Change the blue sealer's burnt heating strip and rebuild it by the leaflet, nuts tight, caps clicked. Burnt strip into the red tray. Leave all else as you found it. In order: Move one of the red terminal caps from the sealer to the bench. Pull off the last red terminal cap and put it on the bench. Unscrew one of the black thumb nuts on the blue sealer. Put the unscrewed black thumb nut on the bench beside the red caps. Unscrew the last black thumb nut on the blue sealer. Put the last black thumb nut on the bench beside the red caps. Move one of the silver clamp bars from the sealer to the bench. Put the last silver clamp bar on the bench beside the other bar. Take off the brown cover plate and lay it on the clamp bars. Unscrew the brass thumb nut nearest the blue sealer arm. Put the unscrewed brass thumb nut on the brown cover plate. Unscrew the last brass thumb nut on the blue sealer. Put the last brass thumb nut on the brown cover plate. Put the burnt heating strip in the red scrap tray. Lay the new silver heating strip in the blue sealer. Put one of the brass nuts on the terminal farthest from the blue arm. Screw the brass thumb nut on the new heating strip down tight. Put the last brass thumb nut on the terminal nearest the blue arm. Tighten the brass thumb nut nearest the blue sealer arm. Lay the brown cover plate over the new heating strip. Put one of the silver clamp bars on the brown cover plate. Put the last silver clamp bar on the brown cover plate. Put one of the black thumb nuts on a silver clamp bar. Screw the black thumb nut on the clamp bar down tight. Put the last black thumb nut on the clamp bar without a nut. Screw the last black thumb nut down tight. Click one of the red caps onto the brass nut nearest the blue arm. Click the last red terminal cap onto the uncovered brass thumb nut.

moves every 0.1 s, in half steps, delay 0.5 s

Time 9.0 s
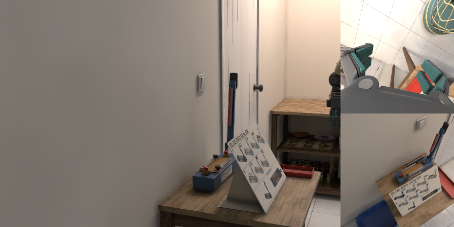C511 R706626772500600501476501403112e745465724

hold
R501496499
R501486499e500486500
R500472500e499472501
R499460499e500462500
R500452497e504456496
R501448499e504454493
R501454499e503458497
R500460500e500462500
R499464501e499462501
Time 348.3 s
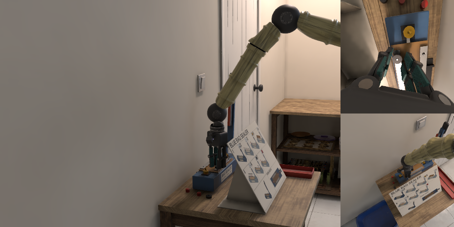C511 R548648697500600500436500577031e619494687

R481536403500426500500e479540473
R476554412500420500500e473560482
R470566428500416500500e473578492
R470566452500422500500
R471554472499434501500
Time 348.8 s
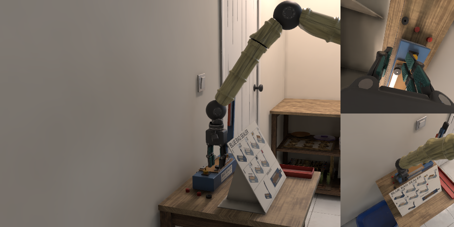C511 R545644681500600500407500538036e620491685

R478536486499454501500
R487522494499470501500
R494508498499486501500
hold
hold
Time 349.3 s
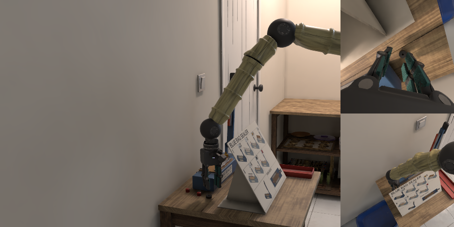C511 R538660662501600501407501464036e613508680

hold
hold
R501510499
R500522500
R499526499
R499520499
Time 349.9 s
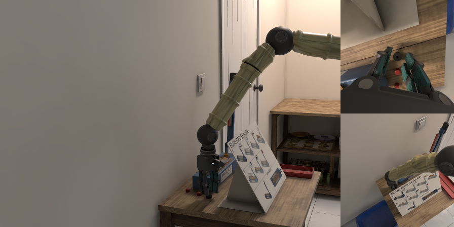C511 R535664660500600500415500447036e612516681

R500510500
R500502500
hold
R501498499500500500480
hold
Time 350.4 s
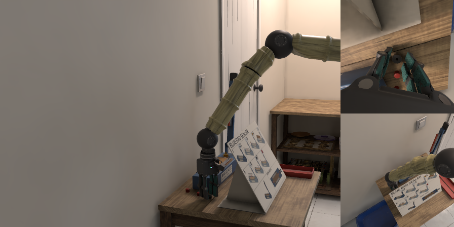C511 R535669660500600500415500447036e611519681

hold
hold
hold
R500500500501500501494
hold
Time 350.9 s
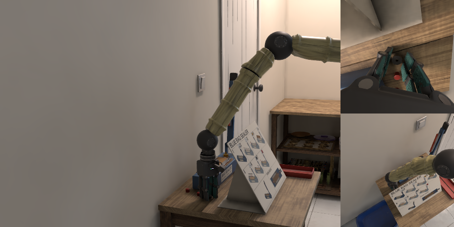C511 R535670660500600500415500447027e611520680

R501498499500500500500
hold
R500496500
R500484500500498500500
R501466501500494500500e508474515
R502444507500478500500e513462530
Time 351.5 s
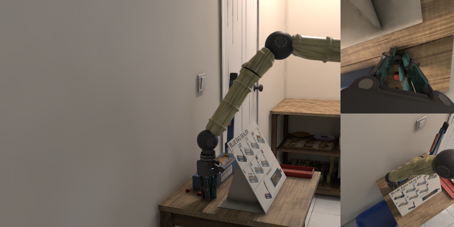C511 R535670660500600500415500447021e611520680

R503426518500462500500e518452543
R501416544500450500500e528448565
R501416565499446499500
R506432583500448497500
R510448597501450499500
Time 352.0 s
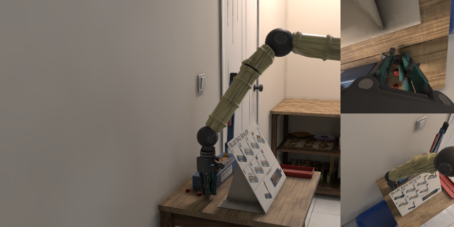C511 R535665661500600500418500443021e611517682

R513470605500456500500e541496592
R516482608500460500500e542508594
R520494614501462499500
R520500614501464499500
R521504609500464500500
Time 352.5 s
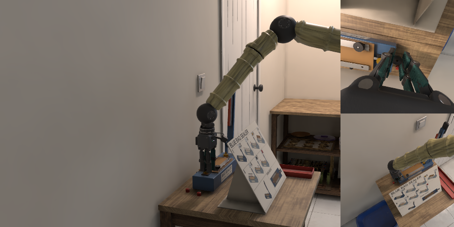C511 R536644677500600500453500411021e620504700

R522504608500464500500e544526574
R520504604500466500500e541528566
R517506595500468500500e536526553
R513506570500476500500e523522537
R510504549503482500500e519518527
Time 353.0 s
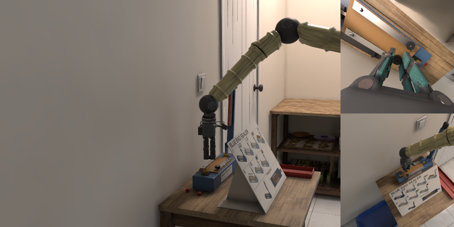C511 R540641708500600500490500401021e631506724

R507500528503488500500e511510515
R508498515501494501500
R504494504
hold
hold
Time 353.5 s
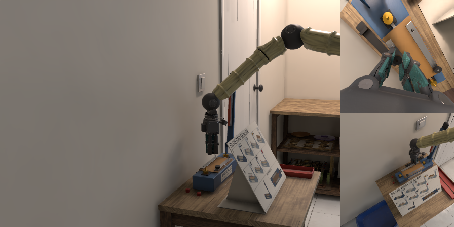C511 R545643734500600499519499402021e641513740

R502496491
hold
hold
hold
hold
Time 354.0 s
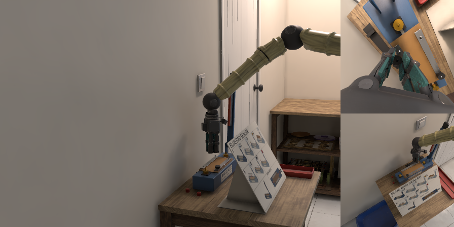C511 R545643738500600500523500403021e644513743

hold
hold
hold
hold
R501504501
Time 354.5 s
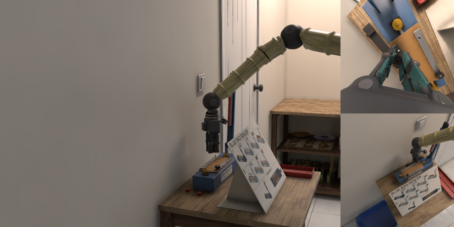C511 R545643738499600500523500403021e644512743

R501506501
hold
hold
hold
R502502504
